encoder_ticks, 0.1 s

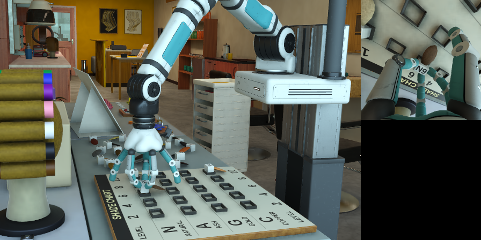R joints -35 55 86 0 39 -42, 552 340 52, 0 0 -100, 24 97 0, 25, tips 0 -21 145, 88 -29 145, 13 17 146, -11 15 145, -89 -29 145. Torso joints 835. Base. Camera 684 1479 433, -19 -96 -18, -98 19 2
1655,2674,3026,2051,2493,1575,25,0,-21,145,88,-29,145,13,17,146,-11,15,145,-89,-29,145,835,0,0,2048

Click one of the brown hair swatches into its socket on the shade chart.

1654,2685,3022,2051,2486,1575,10,1,-3,134,89,-29,145,2,0,134,-4,6,139,-89,-29,145,835,0,0,2048
